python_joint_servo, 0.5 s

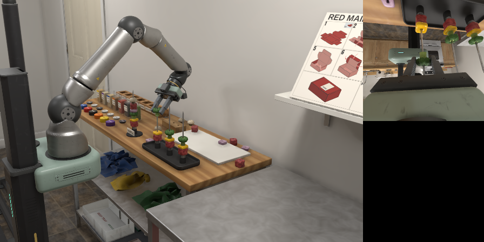R joints 7 39 18 92 -13 100 1, 441 13 1056, -72 -19 -67, 25 -97 0, 38. Torso joints 578. Base. Camera -403 -1340 1532, 55 77 -31, 81 -58 0
arm.servo_j([0.126, 0.684, 0.319, 1.599, -0.230, 1.742, 0.025])
arm.gripper.move(0.038)
torso.move(0.578)
base.move(0.000, 0.000, 0.000)

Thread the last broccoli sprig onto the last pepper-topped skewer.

arm.servo_j([0.111, 0.784, 0.298, 1.622, -0.250, 1.619, 0.045])
arm.gripper.move(0.035)
